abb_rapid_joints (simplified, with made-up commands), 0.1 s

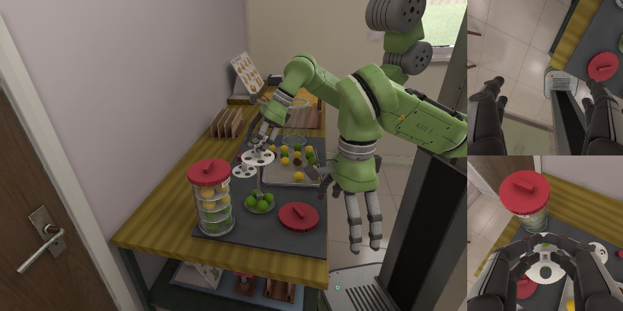R joints -13 -33 67 90 141 108 -117, 522 -119 257, 57 4 -82, 7 -100 0, 1, tips 18 -11 144, 18 7 143, -18 14 146, -18 -15 146. L joints 4 -44 94 68 105 165 -170, 403 222 245, 0 0 -100, 0 -100 0, 126, tips 18 74 147, 18 -74 147, -18 -74 147, -18 74 147. Torso joints 840. Base. Camera 646 591 632, -7 -87 -50, -99 13 -8
T_ROB_R: MoveAbsJ [-12.9,-33.3,66.5,90.4,140.6,107.8,-117.2], v10, fine, tool0;
T_ROB_R: g_MoveTo 1.4;
T_ROB_R: Set_thumb [18.4,-10.8,144.1];
T_ROB_R: Set_index [18.4,6.7,142.9];
T_ROB_R: Set_middle [-18.4,14.2,146.3];
T_ROB_R: Set_ring [-18.4,-15.0,146.0];
T_ROB_L: MoveAbsJ [4.4,-43.7,93.9,68.1,104.7,165.0,-169.6], v10, fine, tool0;
T_ROB_L: g_MoveTo 126.1;
T_ROB_L: Set_thumb [18.4,74.0,146.6];
T_ROB_L: Set_index [18.4,-74.1,146.5];
T_ROB_L: Set_middle [-18.4,-74.1,146.5];
T_ROB_L: Set_ring [-18.4,74.1,146.5];
Set_torso [840.4];
Set_base [0.0,0.0,0.0];

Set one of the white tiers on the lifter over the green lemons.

T_ROB_R: MoveAbsJ [-12.9,-33.4,66.2,90.4,140.7,107.4,-117.0], v20, fine, tool0;
T_ROB_R: g_MoveTo 7.2;
T_ROB_R: Set_thumb [18.4,-10.8,143.1];
T_ROB_R: Set_index [18.4,7.7,142.9];
T_ROB_R: Set_middle [-18.4,4.2,142.3];
T_ROB_R: Set_ring [-18.4,-5.0,142.0];
